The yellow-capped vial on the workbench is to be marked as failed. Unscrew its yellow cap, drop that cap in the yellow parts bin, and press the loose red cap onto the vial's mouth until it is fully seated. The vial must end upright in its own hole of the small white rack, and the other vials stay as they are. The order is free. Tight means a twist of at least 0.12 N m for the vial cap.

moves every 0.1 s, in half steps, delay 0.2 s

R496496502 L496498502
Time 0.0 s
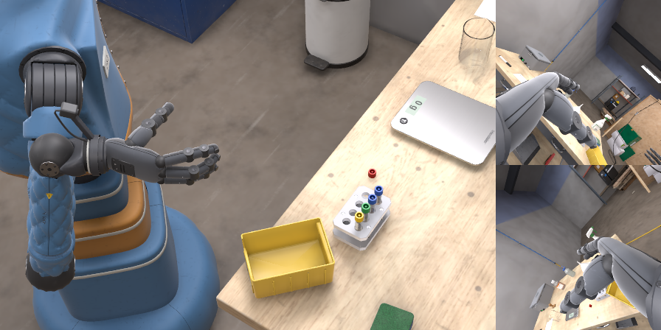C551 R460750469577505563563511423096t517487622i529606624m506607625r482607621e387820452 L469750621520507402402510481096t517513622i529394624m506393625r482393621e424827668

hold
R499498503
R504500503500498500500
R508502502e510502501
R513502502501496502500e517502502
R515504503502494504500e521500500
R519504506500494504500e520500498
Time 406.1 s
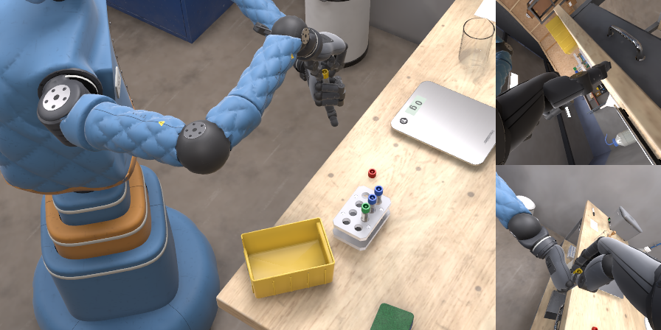C551 R520814562501600501572498569007t516537622i525559625m506561626r486543556e462769477 L538831558593503463537505593000t604445575i525456554m506457551r486456554e452807653

R488500495498458501500 L508500514495502507500
R486500496498458501500 L508500514
R486500496497472504500
hold
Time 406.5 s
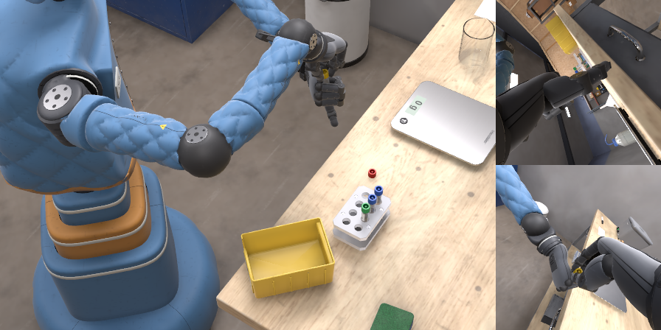C551 R519814562502600501554498584006t517538622i525559625m506562626r486543556e463773477 L538831558593503463537506593000t604445575i525456554m506457551r486456554e452808653

hold
hold
R489500492 L509498516496502505500
R491500487499494503500 L510498515495502503500
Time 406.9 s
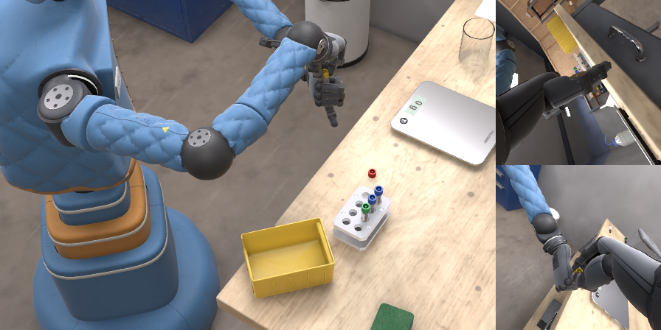C551 R519814561501600501547499588006t517539622i525559625m506562626r486543556e463774477 L538831558593503463537506593000t604445575i525456554m506457551r486456554e452808653

R492500486497466504500e513534511 L510498515494504501500
R497500486495436503500e527560533
R500502487496418502500e535572556 L508500519493504504500
R501500488496406502500e541550585 L508498519492504502500
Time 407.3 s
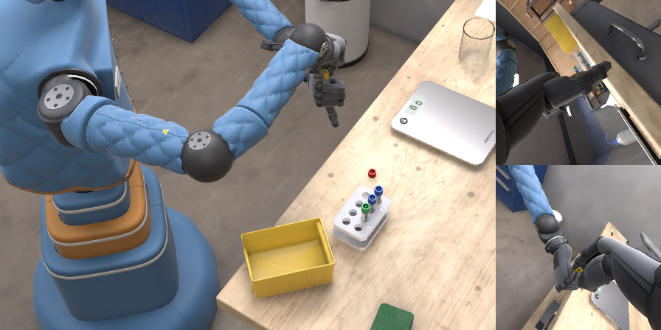C551 R519813560502600501537498593006t518539622i525560625m506563626r486543556e464776478 L538831557593501463537506593000t604445575i525456554m506457551r486456554e452808652

R501500490496406502500 L505498518496504500500
R504500503497438504500 L504498520499504498500
R503500514496476502500 L502496520504504498500
R500498513 L499496514504506498500
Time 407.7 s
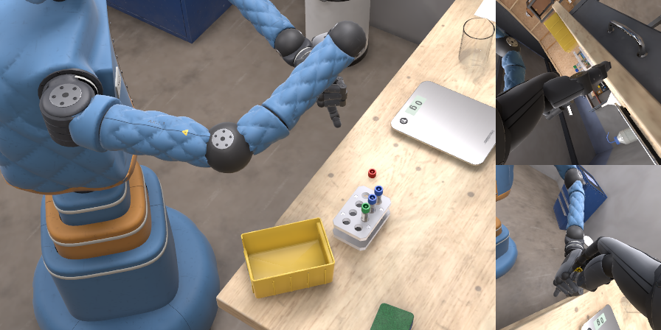C551 R521814560501600502468499595005t520539622i525560625m506561626r486543556e473786497 L539831558593500464536505593000t604445575i525456554m506457551r486456555e452809652

R499498510 L496496509502506499500
R498498505t499525488m500482492
hold
hold
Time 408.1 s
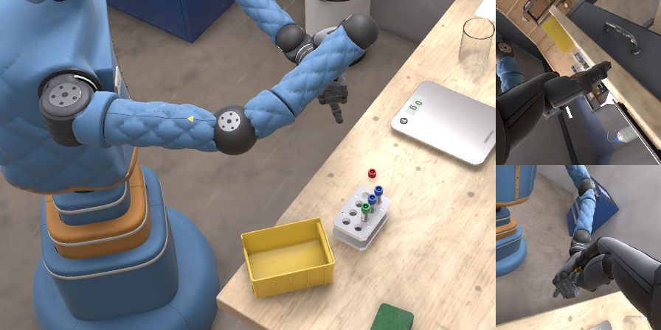C551 R522814563500600501464499593005t521538622i525559625m506559625r486543556e474785500 L540831560593499463537501593000t604445575i525456554m506457551r486457554e452807653

R496498500
R496498500498502501500
R498496501498520501500 L496496502502502499500
R500494504500540500500t498526488
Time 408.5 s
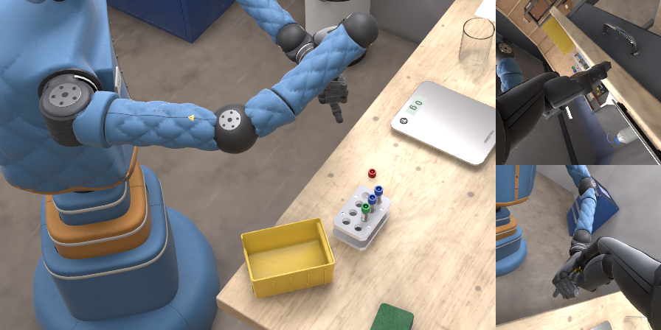C551 R522814563500600500464500593005t521538622i525559625m506559626r486543556e474785501 L540831560593500462538501593000t604445575i525456554m506457551r486457554e452806653

R497492504500554500500
R496490502500560500500
R498488501502560499500t499525488i499485494m500484492e484490454 L494498501
R498488501502560499500t501528487i499484494m500482491
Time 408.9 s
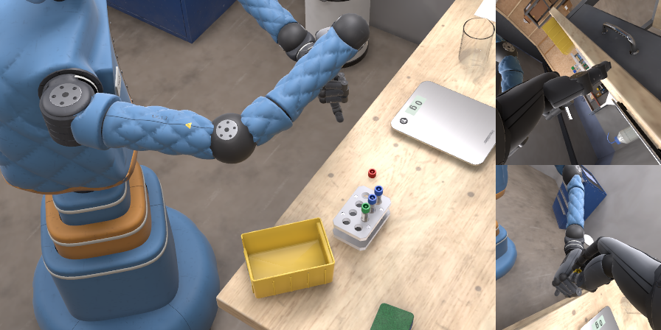C551 R523813564500600499495501600006t518537623i524558625m506559626r486543556e471786491 L540831560592500462538500592000t604445575i525456554m506457551r486457554e453805653

R496488502500556500500t502530486i499485494
R496488502500542500500
Rt505530485i499486494
R496492502500506500500
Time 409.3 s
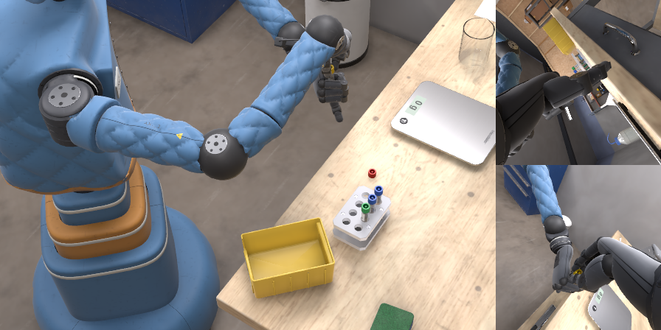C551 R523812564500600499536500593006t514536623i524556625m506561627r486543556e468784484 L540830560592500462538501592000t604445575i525456554m506457551r486457554e453804653

hold
hold
R496496502t506529486m500479489 L496496502500500500500
hold
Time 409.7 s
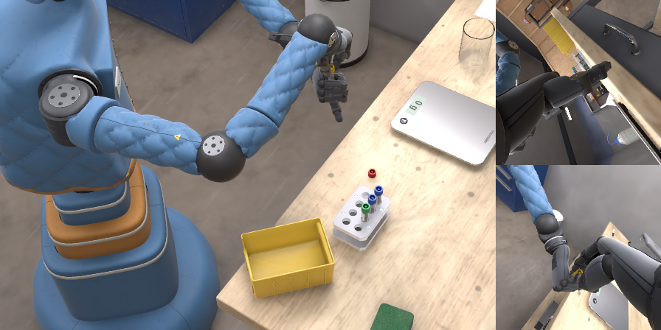C551 R523812564500600500541500591006t515537622i524556625m506562627r486543556e468783483 L540830560592501462538501592000t604445575i525456554m506457551r486457554e453804653

hold
hold
Rt507529486i499487495
R496498502500502500500
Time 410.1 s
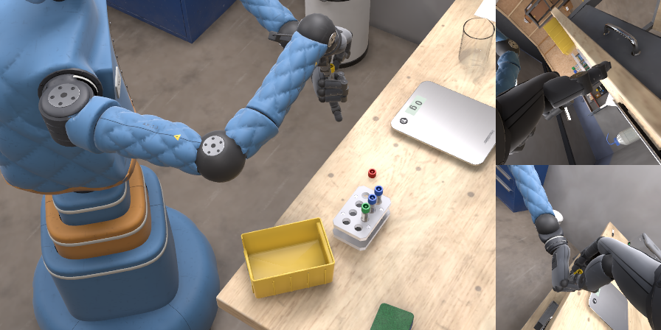C551 R523812564501600500541500591006t515537622i524556624m506561627r486543556e468783483 L540830560592501462538501592000t604445575i525456554m506457551r486457554e453804653

R496496502500506500500 L496498502
R497496499498508501500t506525488i499489495m500481491 L496500502
R498494501498510501500t505522491i499491497m500483493 L496500502501500497500
R496494502500510500500t506525489i499489496m500482491 L495502503500500496500
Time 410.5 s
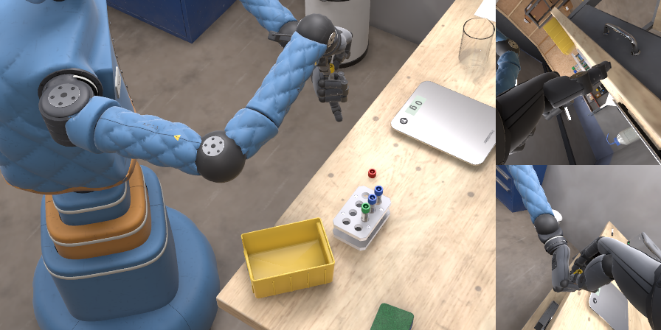C551 R523812564501600500543500590006t516537622i524556625m506561627r486543556e468783483 L540830560592501462538501592000t604445575i525456554m506457551r486457553e453804653

R496492502500512500500t506528487i499487495m500480490
R496490502500512500500t506530486i499485494 L496502502
hold
Rm500479490
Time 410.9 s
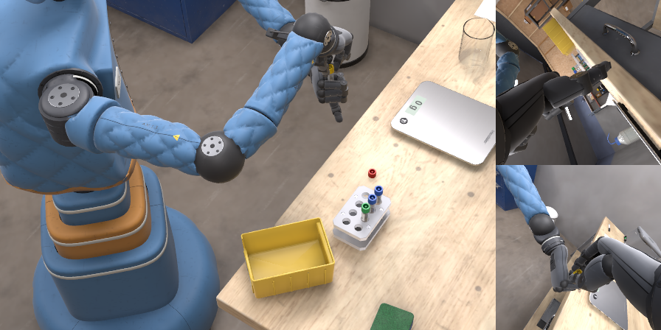C551 R523812564500600500551500586006t517537622i524557625m506561627r486543556e468783482 L540830560592500462538500592000t604445575i525455555m506457551r486457554e453805653

Ri499486494
hold
hold
R495496498500514500500 L495500503497500499500
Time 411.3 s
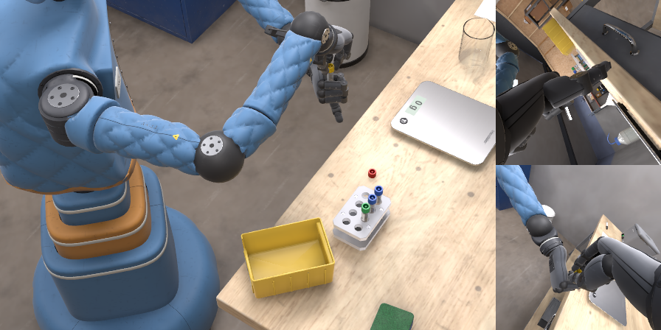C551 R523812564500600500552500585005t519537623i524557625m506561627r486543556e468782482 L540831560592500462538500592000t604445575i525455555m506457551r486457554e453805653

R492498498500528500500 L495502503496500502500
R491498496500528500500 L496500502495500503500
R490496494498522501500 L496500502493500504500
R486496492498512501500 L496500502492500507500
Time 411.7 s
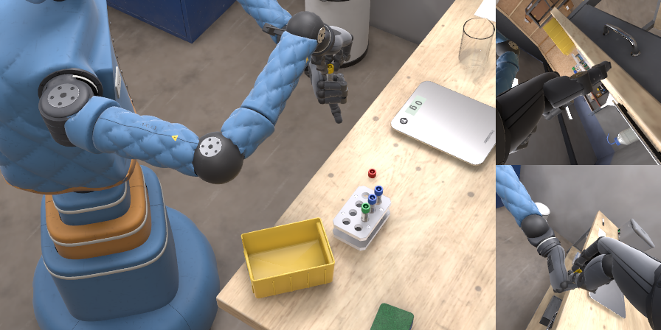C551 R522812564500600500561500579005t519537623i524557625m506561627r486543556e467782481 L539831559592501462538502592000t604445575i525455555m506457551r486457554e453805653

R484498488 L497500504492500507500
R484498488 L498500505490500507500
R484498488t503527486m500478488 L499500507490500507500
hold
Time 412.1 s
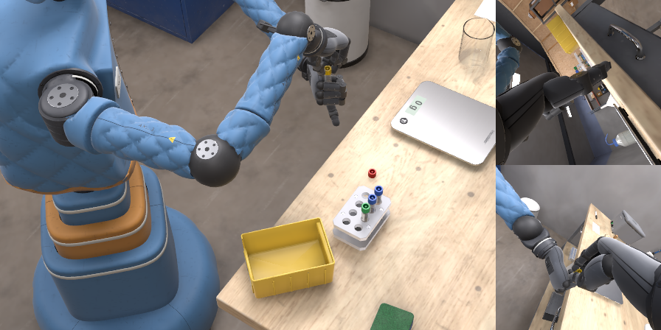C551 R521812562501600500568499573005t519538622i524558625m506562627r486543556e466781479 L538831558592502462538507592000t604445575i525455555m506457551r486456554e452807652

hold
hold
R496498497 L499504510487502518500
R498498496 L494506506480502529500
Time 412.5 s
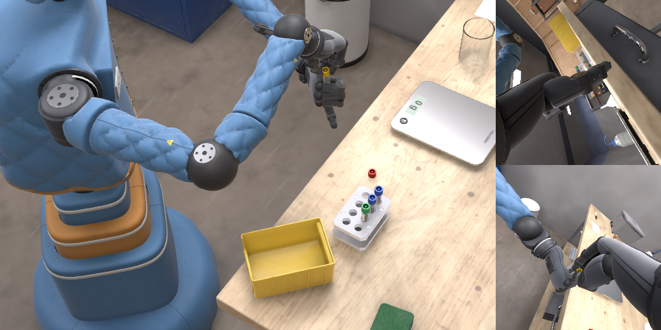C551 R520811561501600501568499573005t519539622i524558625m506563627r486543556e465782477 L538832557593503462537510592000t604445575i525455555m506458551r486456554e452808652

R495498496 L496506509480502527500
R492498493 L499504512484502520500
R489498492t503524488m500475488 L501502515484502518500
R490500490 L504500516484502516500
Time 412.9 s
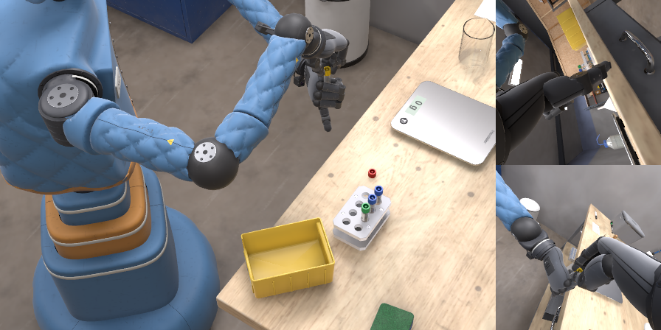C551 R520811561501600501568499573005t518540622i525559625m506564627r486543556e465782478 L536833557591514462535524591000t604445575i525455555m506458550r486456555e452809652

R491500491 L505500518
Rt503523489i498481492
hold
hold
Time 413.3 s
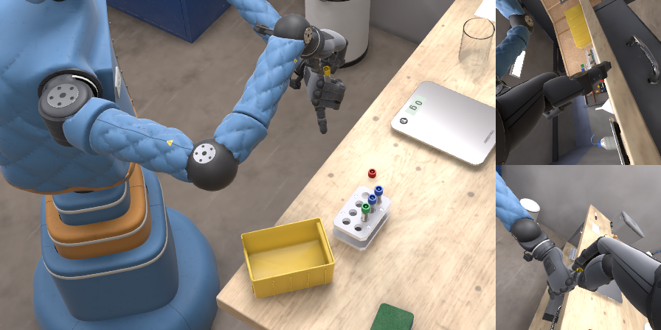C551 R520811561502600501568498573005t518541621i525559625m506565628r486543556e465782477 L536834556590518461533530590000t604445575i525455555m506458550r486456555e452809652

R493500490497474504500 L506498519490504507500
R493500488497446504500
R493502488497430504500e513512520 L508500519489502508500
R496502489495422503500e518510533 L508500519486502508500
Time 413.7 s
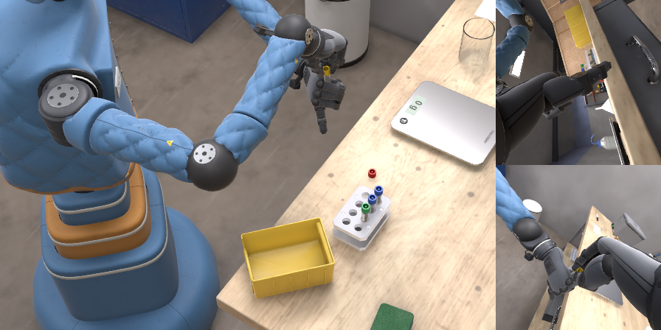C551 R520811561501600501557498582005t517541622i525559625m506565628r486543556e465783478 L536834556590518461533530590000t604445575i525455555m506458550r486456555e452809652

R496500489496420502500e523510547 L506498519486504508500
R494500489496426502500e524506553 L505496522486504508500
R492500489496452502500
hold
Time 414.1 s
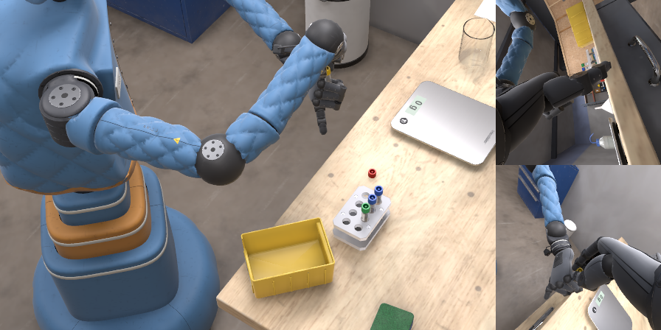C551 R520811560501600501505499600004t519542621i525559625m506565628r486543556e470785486 L536834556590519461532533589000t604445575i525455555m506458550r486456555e452810652

hold
R492500489
R493500488497496504500 L506498519489506504500
R494500489497486504500 L507496517482514501500
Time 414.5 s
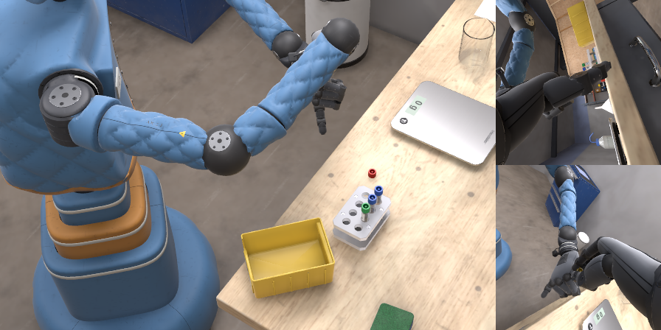C551 R520811560501600502491499600004t519542621i525559625m506565628r486543556e470785488 L536834556590519461531533589000t604445575i525455555m506458550r486456555e451811652

R494500489495474503500 L506492511475526495500
R495500487495468503500 L503488510473532492500
R497498486496468502500 L500486513475534491500
R496498484496474502500 L500486516477530492500
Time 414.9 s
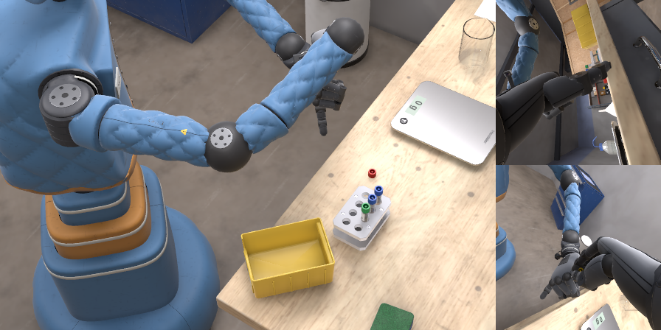C551 R520811560501600502481499598002t518543621i524556624m506566628r486543556e471785491 L536833554588514454538537585000t604445575i525455555m506458550r486456555e452808649

R494498485496480502500 L499488519478524494500
R494500485496484502500 L500490521479520495500
R494498485496486502500t502516491i499491496 L496490522480520497500e473546396
R492496486495490503500 L494490526484516500500e474538414
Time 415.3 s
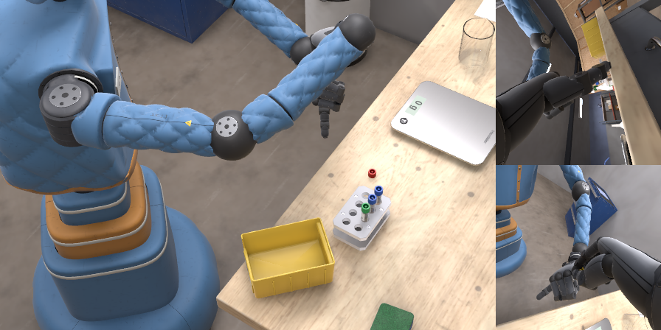C551 R521811560501600502463499593000t518547620i524550622m506569629r486543556e473785497 L535831551579502439555540573000t604445575i525455555m506458550r486456556e453809638

L488492532e485522460
Rt505516492i499488495m500477488 Le494512497
Rm500486493
R496500502500498500500t501490505i500501501m500500501r500497510
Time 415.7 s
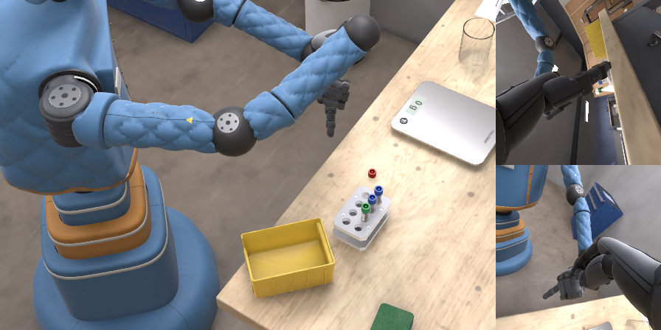C551 R521812558500600500458500591000t515548618i524552623m506552623r486543556e474784498 L538831553576497435560542568000t604445575i525455555m506457551r486457554e449814624

Rt501493505i500500501m500500501
Rt502495504
Rt501499502 L490494503500500500500
R496484502t501498501i500501500m500502500
